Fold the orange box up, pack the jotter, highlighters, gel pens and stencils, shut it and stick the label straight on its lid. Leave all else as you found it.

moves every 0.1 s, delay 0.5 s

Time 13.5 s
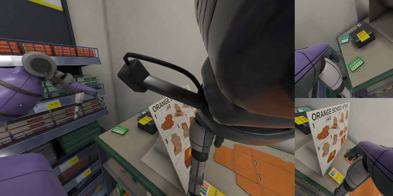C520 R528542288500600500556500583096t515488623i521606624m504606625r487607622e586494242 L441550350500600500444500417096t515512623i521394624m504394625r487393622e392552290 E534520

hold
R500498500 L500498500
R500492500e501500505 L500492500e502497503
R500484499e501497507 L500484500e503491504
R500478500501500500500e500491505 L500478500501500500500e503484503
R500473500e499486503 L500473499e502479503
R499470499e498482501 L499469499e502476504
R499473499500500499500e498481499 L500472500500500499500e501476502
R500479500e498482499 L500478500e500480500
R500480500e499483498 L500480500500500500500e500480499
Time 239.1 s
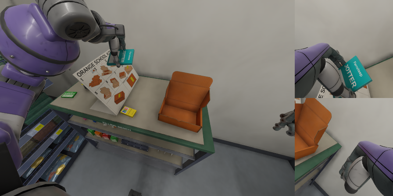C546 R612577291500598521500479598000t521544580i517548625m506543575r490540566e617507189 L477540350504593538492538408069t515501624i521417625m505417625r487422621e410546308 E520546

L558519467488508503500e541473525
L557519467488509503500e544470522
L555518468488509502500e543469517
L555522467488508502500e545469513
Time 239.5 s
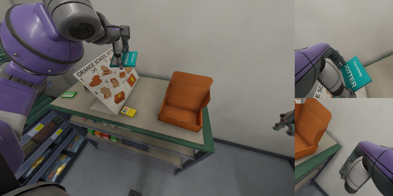C546 R612577291500598521500479598000t521544580i517548625m506543575r490540566e617507189 L483543347504594533489533406069t514501624i521417625m505417625r487422621e412545310 E520546

L551526470489507502500e543473508
L541541476491506502500e535495506
L530556484494505501500e526520505
L524564493496503500500e520534503
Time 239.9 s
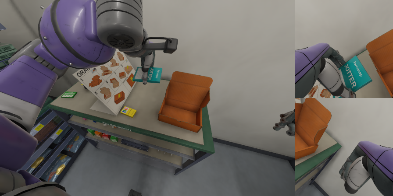C546 R612577291500598521500479598000t521544580i517548625m506543575r490540566e617507189 L507551332502599517476517405069t514501624i521417625m505417625r487422621e429534320 E520546

L525563500497502499500e520536501
L530561507e523535499
L534556514e525535497
L534543524e523530495
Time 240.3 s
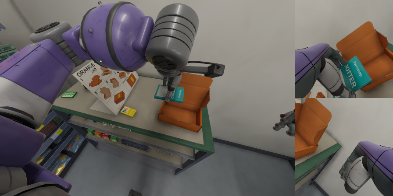C546 R612577291500598521500479598000t521544580i517548625m506543575r490540566e617507189 L526565321499600503467503406069t514501624i521417625m505417625r487422621e446525325 E520546

L531533532
L522523532
L513521525
L506528515
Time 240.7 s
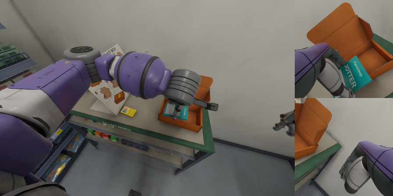C546 R612577291500598521500479598000t521544580i517548625m506543575r490540566e617507189 L539593322499600500465499406069t514501624i521417625m505417625r487422621e459542325 E520546

L502537508e503518495
L501536504e502516495
L501528503
L500521502
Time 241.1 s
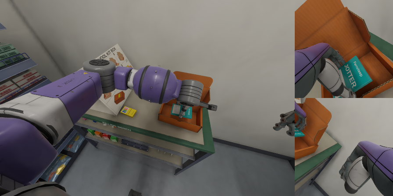C546 R612577291500598521500479598000t521544580i517548625m506543575r490540566e617507189 L548603332499600499465499406069t514501624i521417625m505417625r487422621e465548323 E520546

L500515502
L500509501
hold
hold
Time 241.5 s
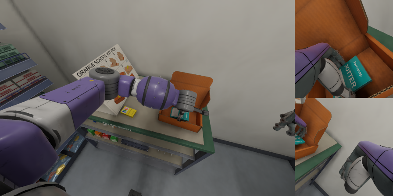C546 R612577291500598521500479598000t521544580i517548625m506543575r490540566e617507189 L550617336500600500464500407069t514501624i521417625m505417625r487422621e466554322 E520546

hold
L500502501t500489501i500506500m500504500r500500501
Lt499500500i500500501m500500501r500500501
Lt500501500i500499500m500499500r500499500
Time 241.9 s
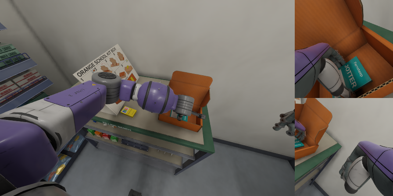C546 R612577291500598521500479598000t521544580i517548625m506543575r490540566e617507189 L550622336500600501464501407069t514501624i521417625m505417626r487422620e467558321 E520546

Lt500502500i500499500m500498499r500498500
Lt500502500i500498499m500498499r500497500
Lt500502500i500497499m500496499r500496500
Lt500503500i500489499m500489499r500488501
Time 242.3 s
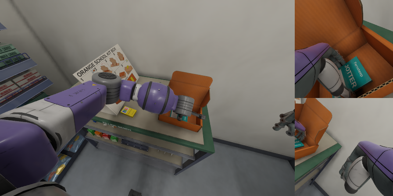C546 R612577291500598521500479598000t521544580i517548625m506543575r490540566e617507189 L550622336500600501465501407070t514501624i521417625m504417626r487422620e467558321 E520546

Lt501501500i500490500m500486499r500481501
Lt501499500m500486499r500480501
Lt501496500r500491500
Lt500498501i500501501m500498500r501500500
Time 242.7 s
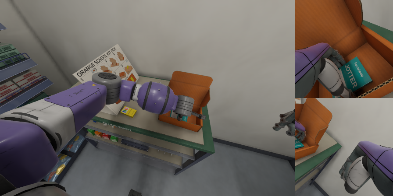C546 R612577291500598521500479598000t521544580i517548625m506543575r490540566e617507189 L550622336500600501465501407074t514504624i521415625m504415626r487421620e467558321 E520546

Lt500494501i499505501m500505500
Lt500489502i499508501m500508501
Lt501483501i499510500m500509500r500501500
Lt501485500i500508500
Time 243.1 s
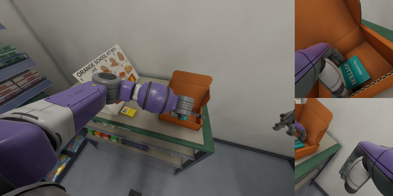C546 R612577291500598521500479598000t521544580i517548625m506543575r490540566e617507189 L550623336500600500465500406087t515505624i521404625m504401625r487401621e467558320 E520546

Lt500507498i501494499m500497500
Lt500510498i501494499
L499492499t500505499i501500500m500501500r500505500
L499468498t500500499i500502500m500502500r500504500
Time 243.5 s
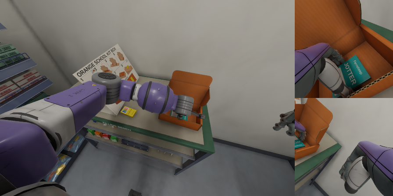C546 R612577291500598521500479598000t521544580i517548625m506543575r490540566e617507189 L550623336500600500465500406074t515497626i521410626m504406625r488403621e467558320 E520546

L496448492t500497500e495473509
L489445477e491472509
L479454466e487478506
L470456465e481480505
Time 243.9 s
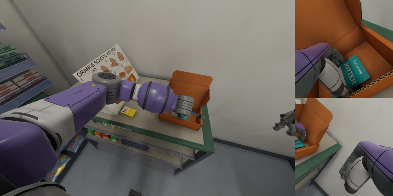C546 R612577291500598521500479598000t521544580i517548625m506543575r490540566e617507189 L550622336500600500465500406081t515501624i521405625m504405625r488404621e467558320 E520546

L465455471e477478504
L463450478e474475503
L461457489e468476501
L453484505500501501500
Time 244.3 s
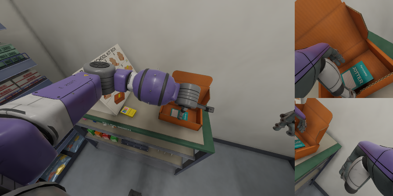C546 R612577291500598521500479598000t521544580i517548625m506543575r490540566e617507189 L547603330501600500465500407076t515499624i521408625m504408625r488407621e464549323 E520546

L446513519
L442526526500501500500
L443527526500502500500e429507471
L443527526501502500500e433502465
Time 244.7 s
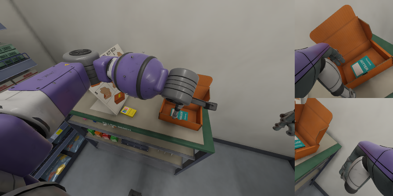C546 R612577291500598521500479598000t521544580i517548625m506543575r490540566e617507189 L533583320501600501464501407076t515499624i521408625m504408625r488407621e455540325 E520546

L443527526e439500461
L442528526501501500500e446499458
L444525525501502500500
L451522522
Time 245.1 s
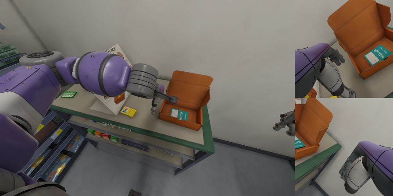C546 R612577291500598521500479598000t521544580i517548625m506543575r490540566e617507189 L508589328501600501462501407076t515499624i521408625m504408625r488407621e423541317 E520546

L463517517
L480509510
hold
hold
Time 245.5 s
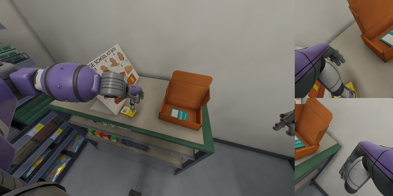C546 R612577291500598521500479598000t521544580i517548625m506543575r490540566e617507189 L487599338501600502461502408076t515499624i521408625m504408625r488407621e405541305 E520546

hold
hold
L500522499t500499500i500501500r500502500
L499541499t500493501i500504501m500502500
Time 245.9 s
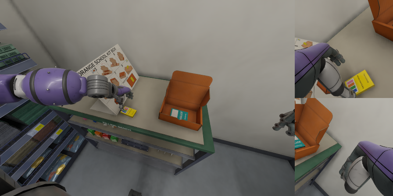C546 R612577291500598521500479598000t521544580i517548625m506543575r490540566e617507189 L474605344501600503460503409076t515499624i521408625m504408625r488407621e395539294 E520546

L499543499t500498500i500502500
L499532499t500495500i500503500
L500522499t500490500i500505500m500503500
L500515500t500501500i500499500m500501500
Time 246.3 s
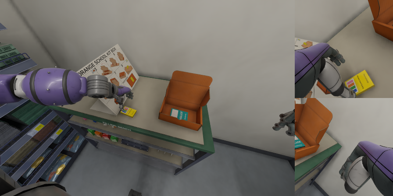C546 R612577291500598521500479598000t521544580i517548625m506543575r490540566e617507189 L474608344501600503460503408076t515499624i521408625m504408625r488408621e395540295 E520546

L500508500
Lt500507500
Lt500507500
Lt500508500
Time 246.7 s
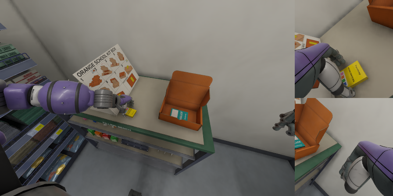C546 R612577291500598521500479598000t521544580i517548625m506543575r490540566e617507189 L474622343501600502460503408066t515492625i521412625m504410625r488409621e397546296 E520546

Lt500501500i500502500m500503500r500504500
Lt500498500i500504500m500505500r500506500
Li500504500
Lt500497500i500504500m500505500r500506500
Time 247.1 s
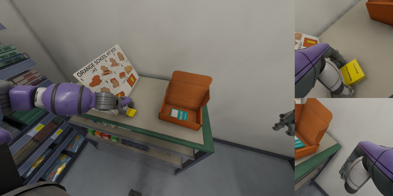C546 R612577291500598521500479598000t521544580i517548625m506543575r490540566e617507189 L474624344501600502460503409065t515491625i521410626m504411625r488409621e398546297 E520546

Lt500497500i500505500m500505500r500505500
Lt500496500i500505500m500505500r500505500
Li500505500m500505500r500505500
Li500505500m500505500r499505500
Lt501496500i500505500m499505500r499505500
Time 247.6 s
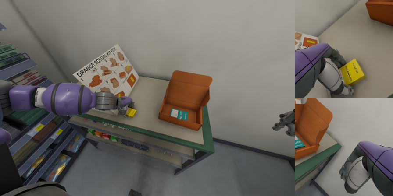C546 R612577291500598521500479598000t521544580i517548625m506543575r490540566e617507189 L474624344501600502460502409061t515490625i521413626m504415625r488414621e398546297 E520546

Lt501495500i500505500m499505500r500504500
Lt501500500i500505500m500501500r500505500
Li500505500m500499500
Lt501492499i500503499m500502499r500500501
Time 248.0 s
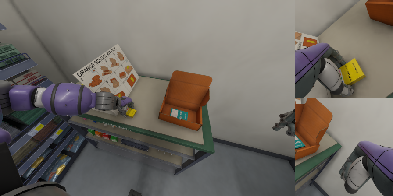C546 R612577291500598521500479598000t521544580i517548625m506543575r490540566e617507189 L474624343501600502460502409054t514489624i521419626m505420625r488420621e398546297 E520546

Lt501483499i500506499m500505499r500501500
Lt501476497i499509498m500507499r500502500
hold
Lt501477496i499511498m500507498r500503499
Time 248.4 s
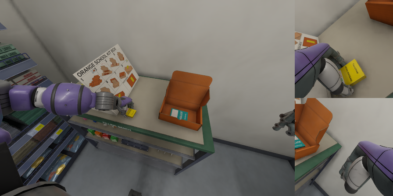C546 R612577291500598521500479598000t521544580i517548625m506543575r490540566e617507189 L474624344501600502460502409050t515489624i521425626m504424626r487426621e398546297 E520546

Li500511498
hold
L502498501m501506499
L513476500e503492506
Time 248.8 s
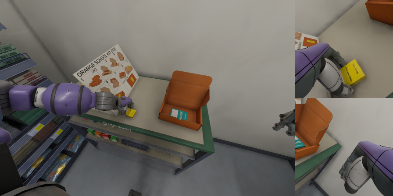C546 R612577291500598521500479598000t521544580i517548625m506543575r490540566e617507189 L474624343501600502460502409047t515488624i521426625m504426625r487426622e398546297 E520546

L527451499e507487512
L539442493500500500500e516489520
L548450487499499500500e529495529
L557469482499497501500e546502539
L566484478499497501500e562508543
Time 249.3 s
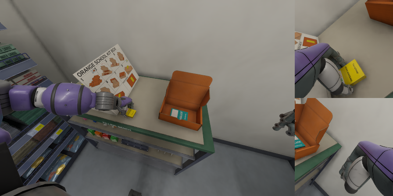C546 R612577291500598521500479598000t521544580i517548625m506543575r490540566e617507189 L475623343501600502460502408046t515487624i521426625m504426625r487427621e398546297 E520546

L568497477498498501500e570513538
L571499479499498500500e576513531
L570501482e577511522
L570501485e576509513
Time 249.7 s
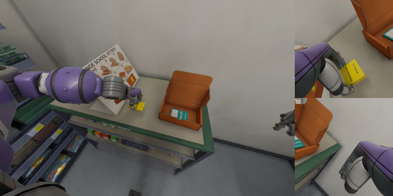C546 R612577291500598521500479598000t521544580i517548625m506543575r490540566e617507189 L495600339501600502462502408046t515487624i521426625m504426625r487427621e410543309 E520546

L565504496e567507505
L557506508e554505500
L540511517e535505498
L522517520
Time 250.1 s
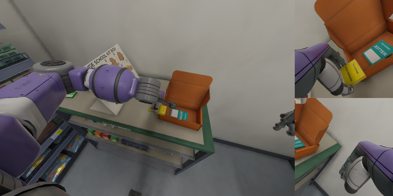C546 R612577291500598521500479598000t521544580i517548625m506543575r490540566e617507189 L524600330500600500465500406046t515487624i521426625m504426625r487427621e441548322 E520546

L508527515
L502534509
L500532504
L500526502
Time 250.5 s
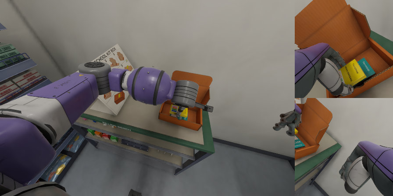C546 R612577291500598521500479598000t521544580i517548625m506543575r490540566e617507189 L546601330499600500465500406046t515487624i521426625m504426625r487427621e460549323 E520546

L501519502e502506497
L500514502
L500507501
hold
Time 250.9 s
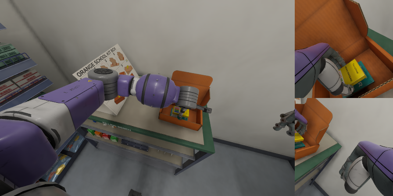C546 R612577291500598521500479598000t521544580i517548625m506543575r490540566e617506189 L550614336500600500465500406046t515487624i521426625m504426625r487427621e466556321 E520546

hold
Lt500483498i500508499m500505499
Lt500494500i500503500m500502500r500501500
Lt500501500i500499500m500499500r500499500
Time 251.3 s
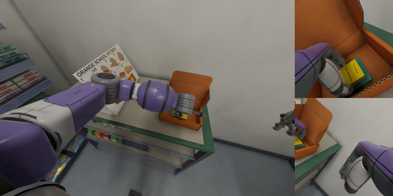C546 R612577291500598521500479598000t521544580i517548625m506543575r490540566e617507189 L550620336500600500464500407046t515487624i521426625m504426625r487427621e466559320 E520546

Lt500501500i500499500m500499500r500498500
Lt500501500i500498500m500498500r500498500
Lt500502500i500498500m500497500r500497500
L500501500t500505500i500493500m500493500r500493500
Lt500504500i500492500m500492500r500491500
